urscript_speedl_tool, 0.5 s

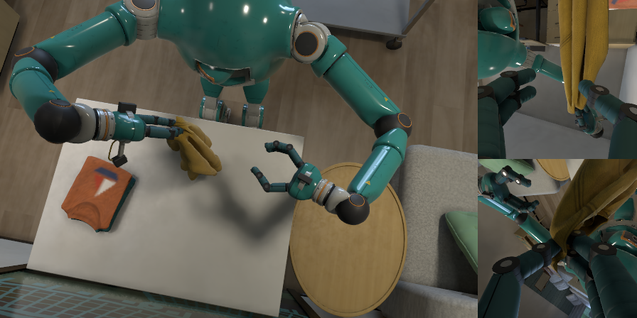R -140 709 216, 73 67 14, -64 62 45, 0, tips 0 -3 143, 12 5 148, -12 1 147. L 57 824 173, -81 26 53, -54 1 -84, 49, tips 0 34 145, 12 -33 147, -12 -33 147. Base. Camera 1179, -1 98 21, 100 1 0

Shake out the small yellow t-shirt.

speedl(in_tool([0.023, -0.002, -0.015, 0.14, 0.38, 0.19]), a=5) # right
rq_move(254) # right
set_thumb([0.000, 0.000, 0.000]) # right
set_index([0.000, 0.000, 0.000]) # right
set_middle([0.000, 0.000, 0.000]) # right
speedl(in_tool([0.000, 0.004, -0.004, -0.14, 0.00, -0.04]), a=5) # left
rq_move(156) # left
set_thumb([0.000, 0.000, 0.000]) # left
set_index([0.000, 0.000, 0.000]) # left
set_middle([0.000, 0.000, 0.000]) # left
set_base([0.000, 0.000, 0.000])
